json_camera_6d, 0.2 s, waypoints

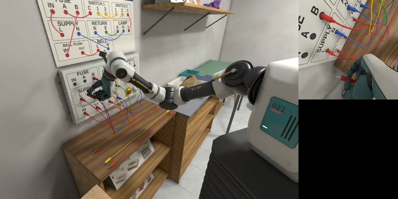R -277 -10 690, -79 60 -12, 17 40 90, 1, tips 17 35 106, 19 56 108, 7 45 63, -10 43 56, -22 42 51. Base. Camera 1404, 0 -88 -47
{"arm": {"position": [-0.277, -0.010, 0.690], "rotation": [-0.592, -0.691, 0.414, 0.167, 0.397, 0.903], "gripper": 0.001, "thumb": [0.017, 0.035, 0.106], "index": [0.019, 0.056, 0.108], "middle": [0.007, 0.045, 0.063], "ring": [-0.010, 0.043, 0.056], "little": [-0.022, 0.042, 0.051]}, "base": [0.000, 0.000, 0.000]}

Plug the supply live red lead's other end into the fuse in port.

{"arm": {"position": [-0.300, -0.043, 0.697], "rotation": [-0.472, -0.649, 0.596, 0.271, 0.537, 0.799], "gripper": 0.000, "thumb": [0.018, 0.041, 0.103], "index": [0.020, 0.050, 0.105], "middle": [0.007, 0.045, 0.063], "ring": [-0.010, 0.043, 0.056], "little": [-0.022, 0.042, 0.051]}, "base": [0.000, 0.000, 0.000]}
